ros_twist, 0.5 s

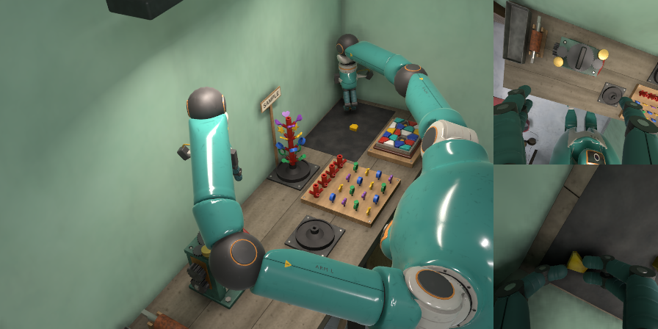R 414 -740 6, 0 1 -100, -37 93 1, 20, tips 0 -20 130, 12 17 131, -12 17 131. L 501 79 308, 0 0 -100, 0 -100 0, 126, tips 0 75 145, 12 -74 147, -12 -74 147. Base. Camera 78 821 1080, 34 -70 -63, -93 -34 -13

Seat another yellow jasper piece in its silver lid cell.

right_twist: {linear: {x: -0.023, y: 0.012, z: 0.022}, angular: {x: 0.00, y: -0.01, z: 0.10}}
right_gripper: {position: 0.004}
right_thumb: {thumb_x: 0.000, thumb_y: 0.006, thumb_z: -0.005}
right_index: {index_x: 0.000, index_y: -0.002, index_z: -0.004}
right_middle: {middle_x: 0.000, middle_y: -0.001, middle_z: -0.002}
left_twist: {linear: {x: 0.000, y: 0.000, z: 0.000}, angular: {x: 0.00, y: 0.00, z: 0.00}}
left_gripper: {position: 0.126}
left_thumb: {thumb_x: 0.000, thumb_y: 0.000, thumb_z: 0.000}
left_index: {index_x: 0.000, index_y: 0.000, index_z: 0.000}
left_middle: {middle_x: 0.000, middle_y: 0.000, middle_z: 0.000}
cmd_vel: {linear: {x: 0.000, y: 0.000}, angular: {z: 0.000}}
